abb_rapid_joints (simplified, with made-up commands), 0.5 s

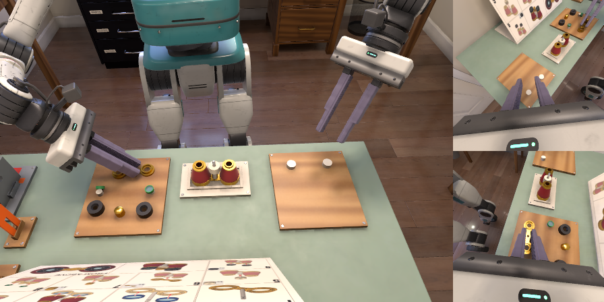R joints 31 40 -29 97 -99 86 -58, 460 -152 25, 1 61 -80, 100 -2 0, 14. L joints 72 77 -77 113 -86 50 -17, 496 265 117, 41 -46 -79, -74 -67 0, 34. Torso joints 340. Base. Camera 890 24 559, -64 5 -76, 11 99 -3
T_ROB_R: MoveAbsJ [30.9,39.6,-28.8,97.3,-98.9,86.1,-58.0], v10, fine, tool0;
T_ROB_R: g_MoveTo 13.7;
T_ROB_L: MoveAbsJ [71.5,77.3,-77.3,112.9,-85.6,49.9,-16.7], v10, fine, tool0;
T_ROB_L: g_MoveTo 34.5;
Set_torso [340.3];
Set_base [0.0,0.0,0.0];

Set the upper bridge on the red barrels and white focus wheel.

T_ROB_R: MoveAbsJ [34.7,39.9,-28.4,100.0,-97.0,89.3,-53.3], v40, fine, tool0;
T_ROB_R: g_MoveTo 0.0;
